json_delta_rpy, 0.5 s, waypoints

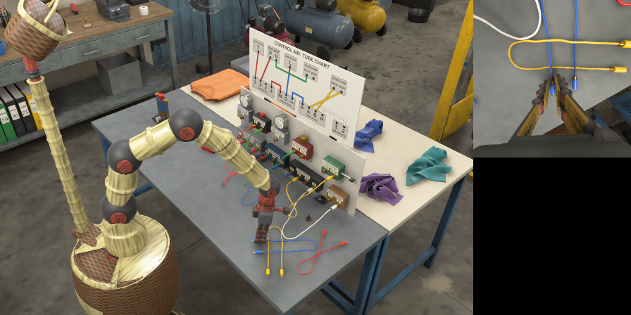R 418 -345 31, -6 8 -99, -79 -62 0, 11. Base. Camera -584 -1046 1394, 61 50 -61, 62 -78 -2

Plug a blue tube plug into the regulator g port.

{"arm": {"position": {"x": -6.3, "y": 176.7, "z": 43.0}, "rotation": {"roll": -0.3, "pitch": -0.1, "yaw": -16.9}, "grip": 0.00}, "base": {"forward": 0.0, "left": -0.1, "turn_left": 0.0}}
